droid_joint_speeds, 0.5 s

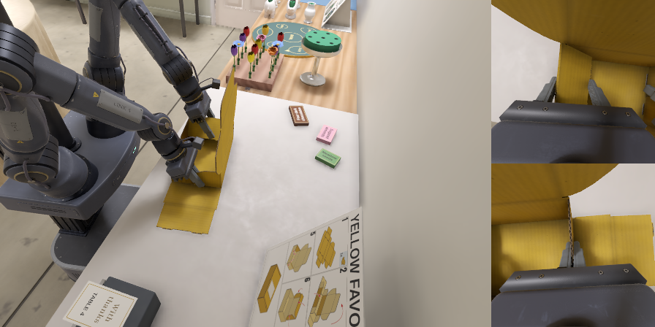R joints -22 26 -3 120 -68 27 74, 472 -119 18, 48 0 -88, 0 -100 0, 3. L joints -45 26 -24 115 -36 29 51, 471 85 58, 44 -2 -90, 1 -100 3, 60. Torso joints 367. Base. Camera 633 -644 686, -4 68 -73, 99 11 6

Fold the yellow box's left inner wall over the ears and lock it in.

[0.00, 0.00, 0.00, 0.00, 0.00, 0.00, 0.00, 1.00, 0.06, 0.06, -0.02, 0.01, -0.03, -0.07, -0.05, 0.69, 0.000, 0.000, 0.000, 0.000]
